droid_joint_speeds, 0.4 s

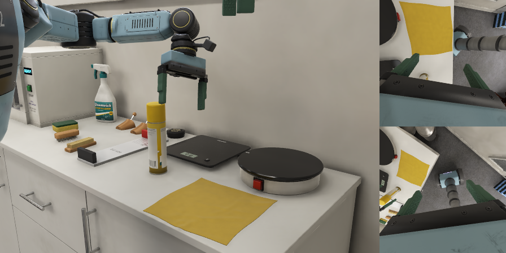R joints 119 4 -92 75 -62 97 -108, 420 38 458, 0 0 -100, 0 -100 0, 110. L joints 34 81 -33 102 107 -90 -40, 357 414 245, -6 -40 -92, -83 -48 26, 110. Torso joints 443. Camera 325 -475 432, 5 96 -27, 100 -6 -1

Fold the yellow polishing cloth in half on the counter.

[0.00, 0.00, 0.00, 0.00, 0.00, 0.00, 0.00, 0.00, 0.67, -0.58, -0.89, 0.04, -0.44, 0.05, -1.17, 0.00, -0.001]
